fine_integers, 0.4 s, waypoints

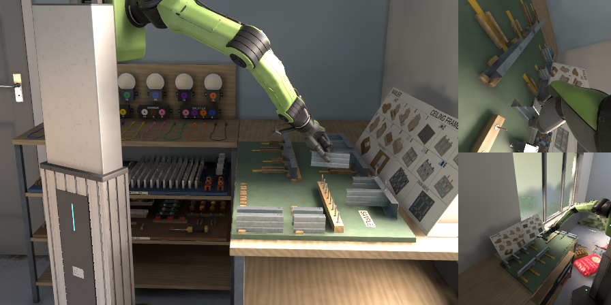R 339 -615 111, 5 -62 -79, 97 22 -11, 0, tips 14 39 124, 24 49 125, 6 52 125, -10 43 55. Base. Camera -1157 -1121 579, 83 48 -28, 50 -86 0
33863,-61465,11138,15944,20689,-6686,0,1428,3909,12394,2404,4875,12453,552,5218,12464,-988,4322,5522,0,0,0

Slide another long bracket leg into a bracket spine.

33883,-61449,11135,15944,20695,-6700,9,1791,5885,11586,2104,3905,12023,507,4489,12050,-985,4277,5561,9091,122,283
